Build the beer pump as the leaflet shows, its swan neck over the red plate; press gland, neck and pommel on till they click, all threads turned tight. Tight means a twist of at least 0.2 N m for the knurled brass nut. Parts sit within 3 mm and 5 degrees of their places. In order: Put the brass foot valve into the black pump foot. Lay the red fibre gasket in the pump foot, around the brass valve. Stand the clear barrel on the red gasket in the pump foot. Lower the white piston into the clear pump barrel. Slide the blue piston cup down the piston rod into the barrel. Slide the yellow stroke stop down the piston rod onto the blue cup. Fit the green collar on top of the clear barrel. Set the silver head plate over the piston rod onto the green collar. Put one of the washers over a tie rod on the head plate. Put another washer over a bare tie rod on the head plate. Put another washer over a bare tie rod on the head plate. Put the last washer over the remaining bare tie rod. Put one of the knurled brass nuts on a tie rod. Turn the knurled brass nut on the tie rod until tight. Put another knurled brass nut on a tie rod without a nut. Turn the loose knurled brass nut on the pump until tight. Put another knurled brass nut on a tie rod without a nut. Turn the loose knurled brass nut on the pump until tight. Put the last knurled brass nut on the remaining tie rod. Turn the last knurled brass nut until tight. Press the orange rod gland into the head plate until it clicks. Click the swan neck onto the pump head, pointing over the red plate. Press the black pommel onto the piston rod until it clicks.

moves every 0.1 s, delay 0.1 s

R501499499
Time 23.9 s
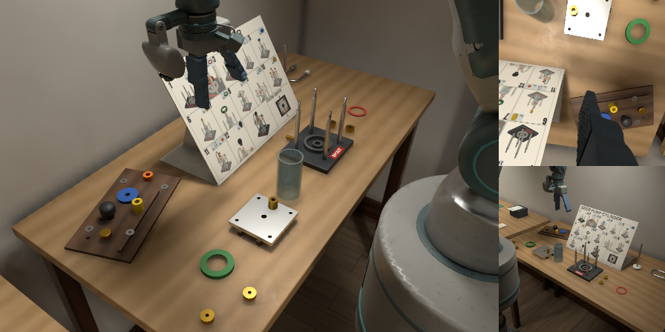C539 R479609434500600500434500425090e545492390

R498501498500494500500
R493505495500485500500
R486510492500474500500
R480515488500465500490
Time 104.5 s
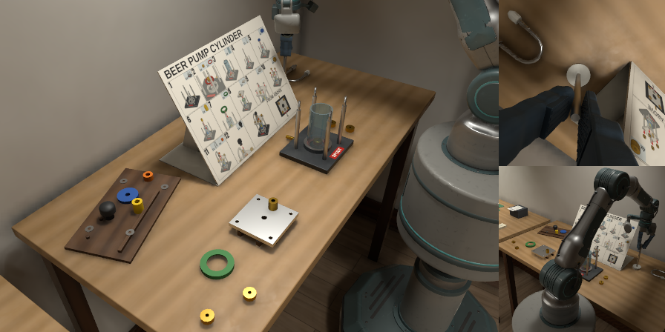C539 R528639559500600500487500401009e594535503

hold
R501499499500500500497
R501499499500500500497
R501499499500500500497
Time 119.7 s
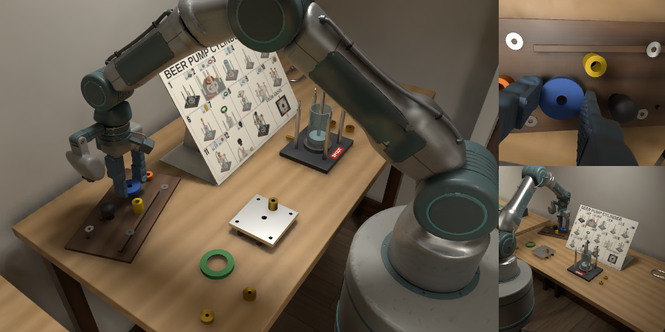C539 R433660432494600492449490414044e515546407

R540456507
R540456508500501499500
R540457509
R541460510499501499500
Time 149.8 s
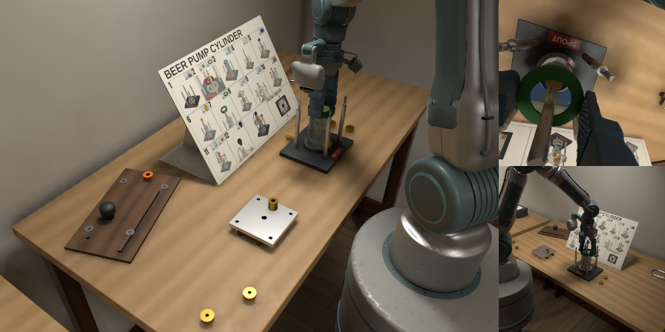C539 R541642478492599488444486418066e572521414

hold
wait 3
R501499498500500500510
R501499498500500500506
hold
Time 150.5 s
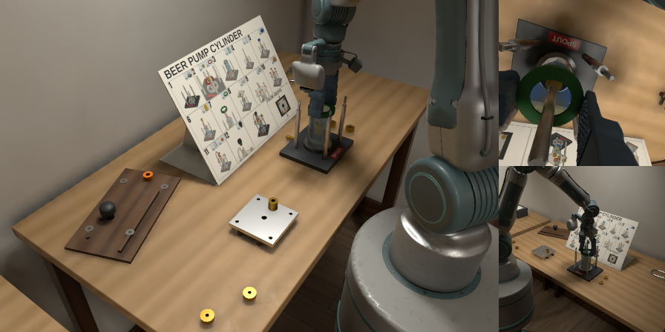C539 R541642478492599488444486418066e572521414

hold
hold
R499498499
hold
R500499498
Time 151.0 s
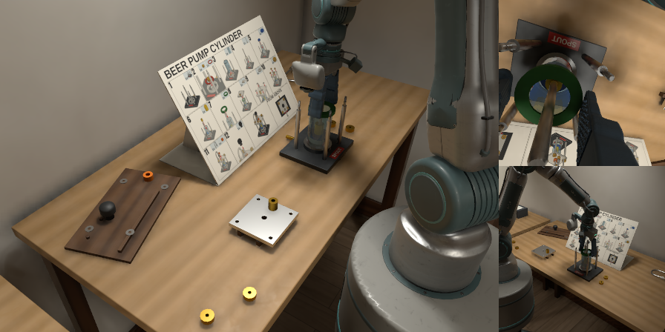C539 R541642478492599488444486418072e572521414

hold
hold
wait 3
R499498498
hold
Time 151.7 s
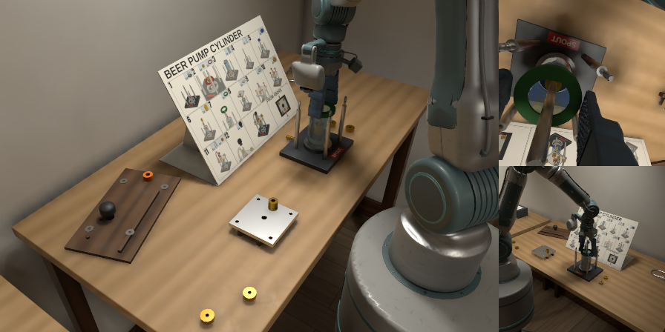C539 R541642477492599488444486418072e572521414

hold
R500499498
hold
R500497498
R500486499
R500473499
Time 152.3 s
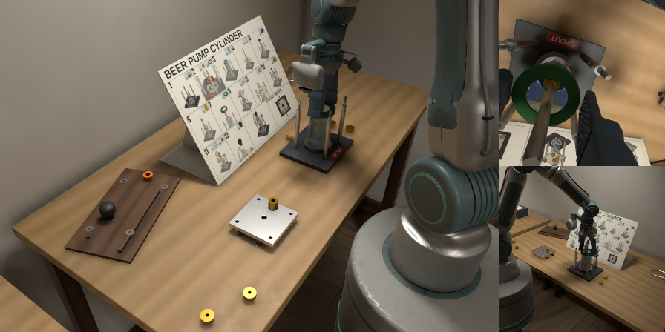C539 R540641477492599488444486418072e572520413

R501459499
R500451498
R498453493501497500500
R494464487501492501495
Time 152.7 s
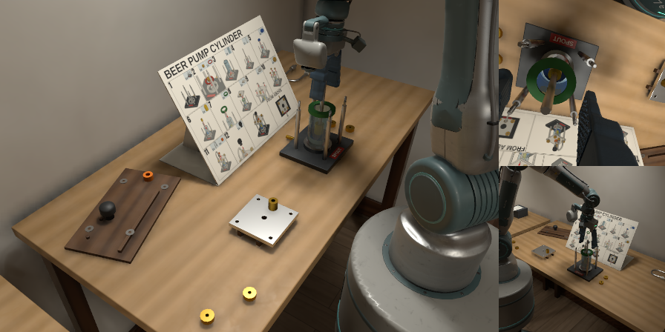C539 R541624477492599489444486418072e576517403

R487479473502484501500
R482492461503478501482
R479505454504474500500
R480516454504473500488
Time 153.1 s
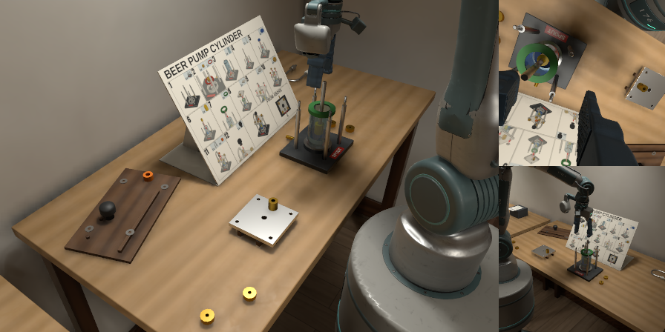C539 R535617465494599491467489406054e578515392

R481528457503475501500
R482535460503477501490
R483538462503478500500
R484538462502478500494
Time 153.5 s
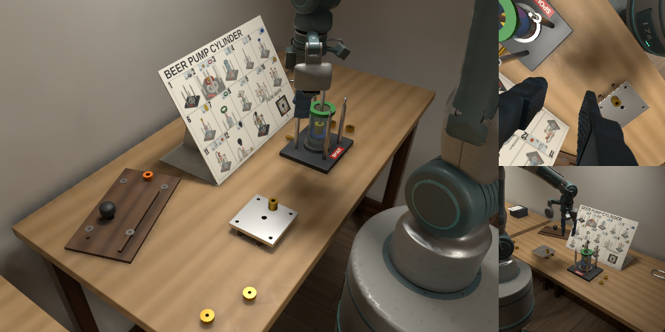C539 R527630447497600495502495400033e578514388

R484539462502478500500
R484539463502478500500
R484538463502478500500
R485536465502479500500
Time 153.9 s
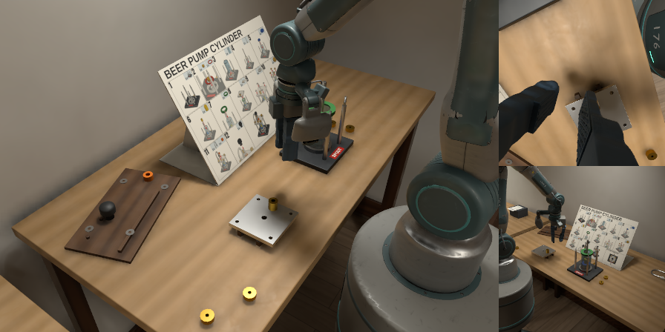C539 R520646432499600498534498406027e571515390

R488530471501483500500
R491522478500488500500
R495511488500494501500
R499503496
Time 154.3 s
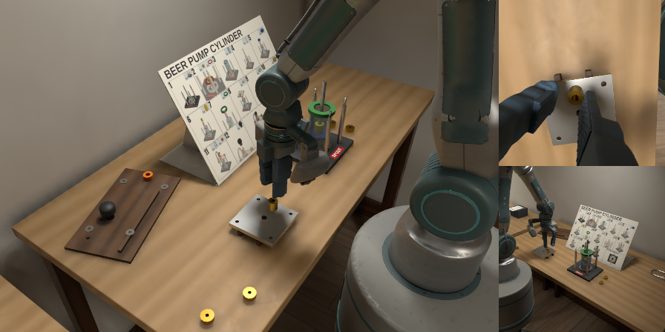C539 R515658421501600500554500416027e563517392

hold
hold
hold
hold
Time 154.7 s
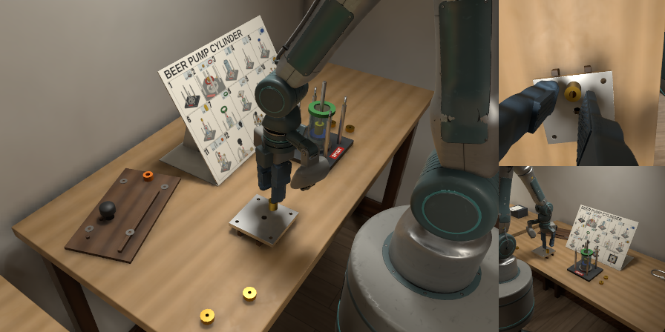C539 R515658421500600500554500416027e563517392

R501499500
R501499501
hold
hold
hold
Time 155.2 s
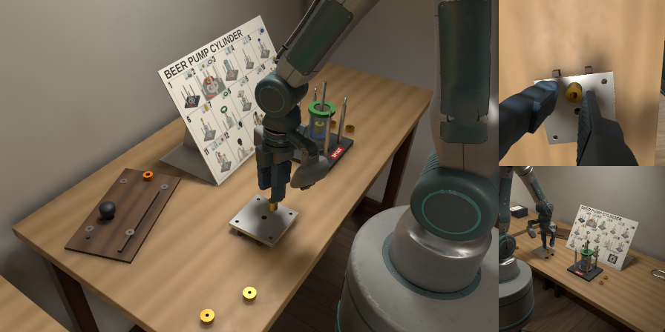C539 R515658421500600500554500416027e563517393

R501508499500499500500
R501517498500498500500
R501521498
R501517499500499500500
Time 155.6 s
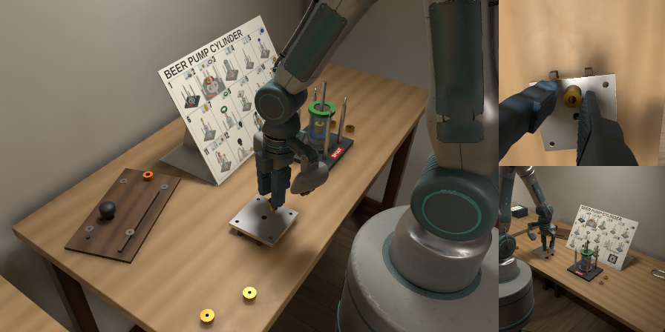C539 R515664421500600500556500417027e558519396

R501510499
hold
hold
R501499500500500500482
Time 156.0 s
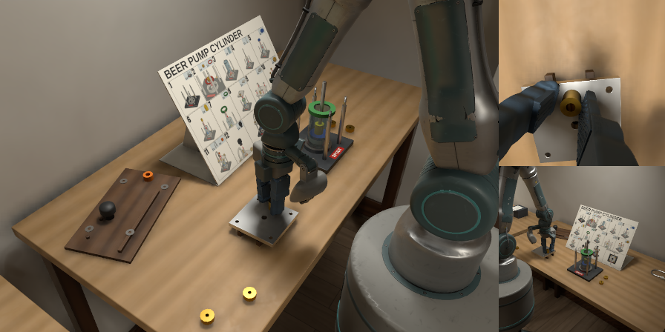C539 R515667421500600500556500417027e555520397

R501499500
hold
hold
hold
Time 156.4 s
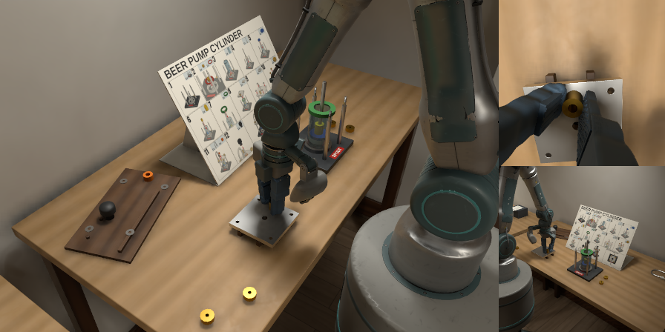C539 R515667421500600500556500417019e555520397

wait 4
R501498499
hold
hold
R503486504500503500500
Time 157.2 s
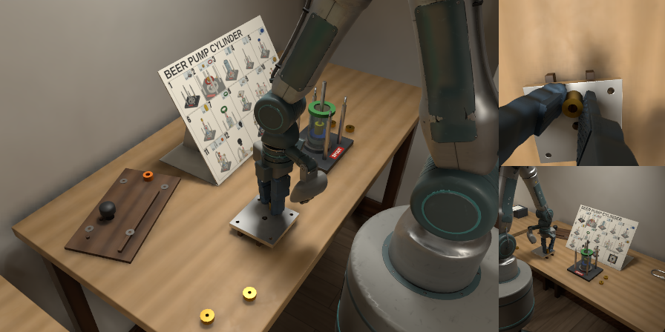C539 R515667421500600500556500417019e555520397

R505474510500508500500
R510463520500517501500
R514459529500525500500
R516456534500530500500
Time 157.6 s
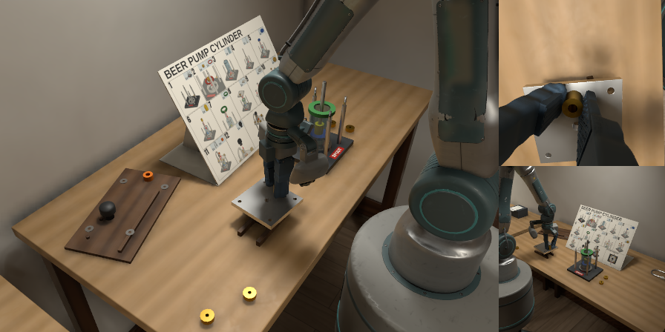C539 R518654428500600499536499407019e567516393

R517457536501531500500
R517457536501531500500
R517457536501531499500
R517457537500531499500
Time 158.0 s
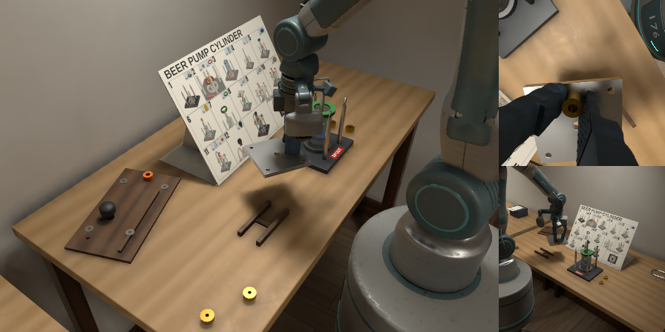C539 R524639441500600499498499400019e575515389

R517457537500531500500
R517457537501531500500
R517459537501531499500
R518467538501533499500
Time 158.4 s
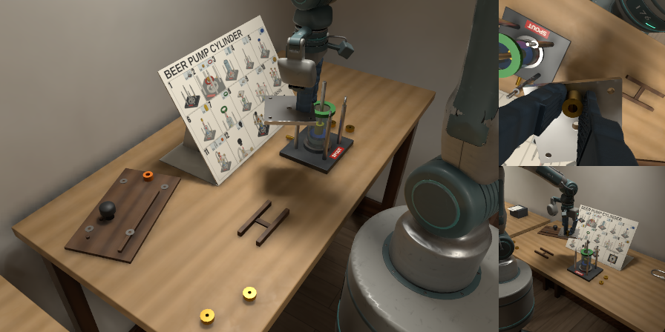C539 R532619458500600499449499414019e579514388

R518477539501534500500
R516492534501529500500
R512503526501522500500
R507505514501513500500
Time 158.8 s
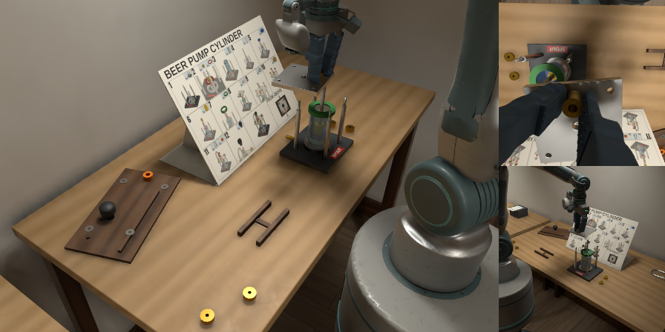C539 R539615473500600499419500442019e577515394

hold
hold
R500498499
hold
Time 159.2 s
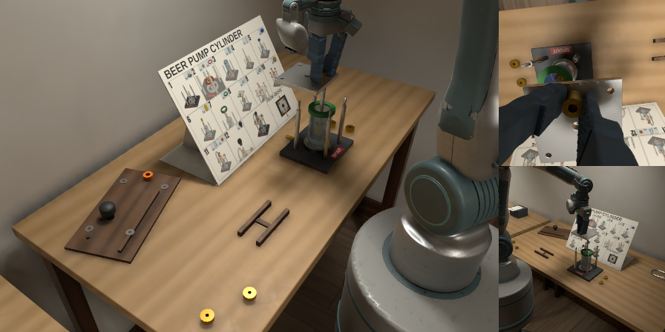C539 R539616474500600500416500445019e577515395

hold
R500498499
R499498499
hold
hold
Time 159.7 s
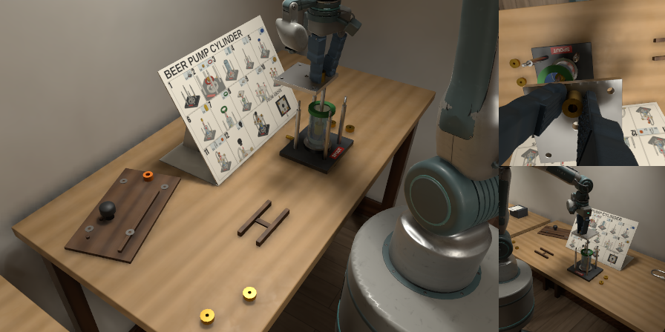C539 R539616474500600500416500445019e577515395

hold
R509498501
R517499504
R525499507500499501500
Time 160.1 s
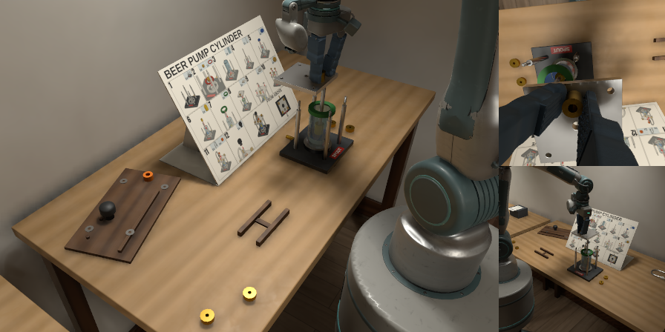C539 R541616475500600500416500445019e578515395

R526499508501499501500
R520502506
R512506502
R505504500
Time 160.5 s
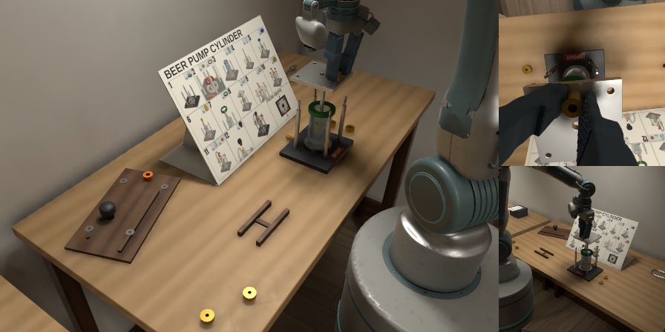C539 R550617478499600500417499444019e579515396

hold
hold
R500498498
hold
hold
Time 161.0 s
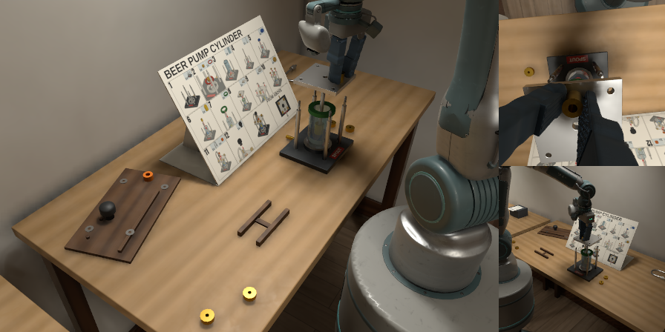C539 R551619478499600500417500444019e579515396

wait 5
R500499498500500501500
R500501498
R501503499
R500503499
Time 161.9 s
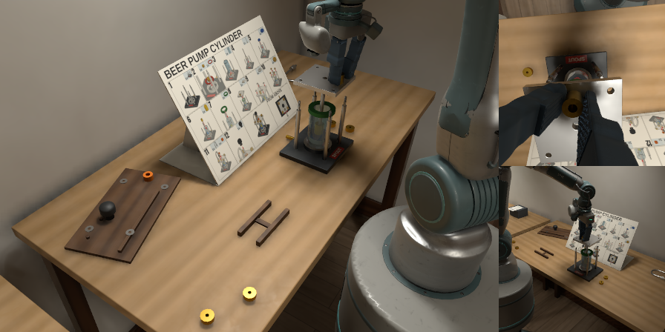C539 R551620478499600500417499444019e579515397

R500502499
hold
hold
hold
R500507498
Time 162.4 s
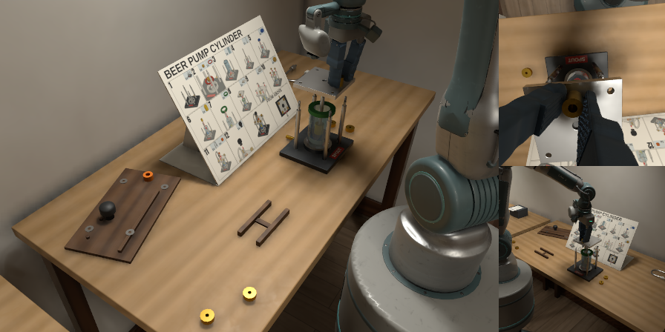C539 R551621478499600500417499444019e579515397

R500517498
R500521499
R500517499
R501509498
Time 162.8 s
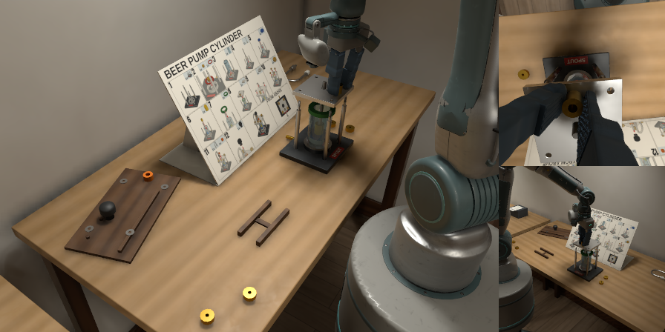C539 R551628478499600500417499444019e578516401

hold
R500497499
hold
hold
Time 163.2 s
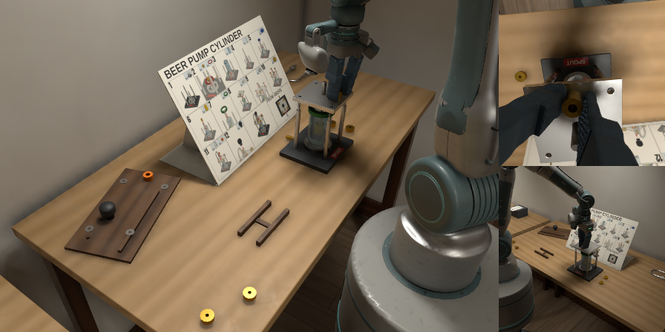C539 R551630478499600500417499444019e577516401

hold
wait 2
R500499499
R500501499
R500503499
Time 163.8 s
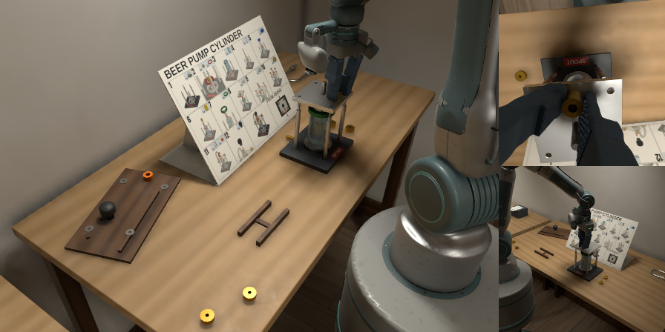C539 R551631478499600500417499444019e577516402

R500504498
R500502498
hold
hold
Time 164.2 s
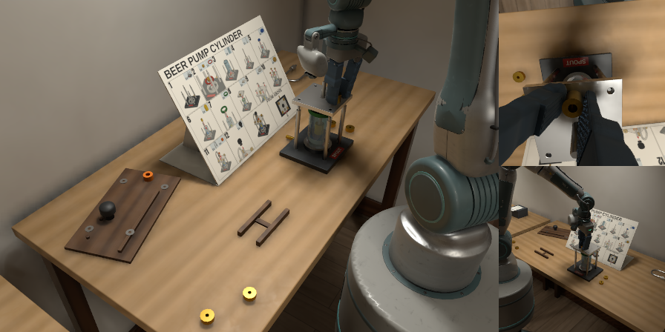C539 R551632478499600500417499444019e577517402

R500504499
R500510499
R501511499
R501508498500500500510
R500508498499500500505
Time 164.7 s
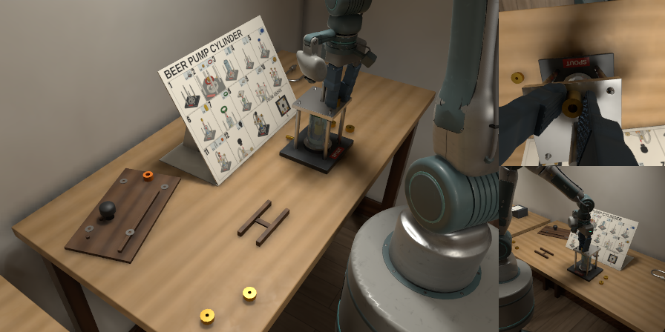C539 R551635478500600501417500444019e576517404

R501506499499500501500
hold
hold
hold
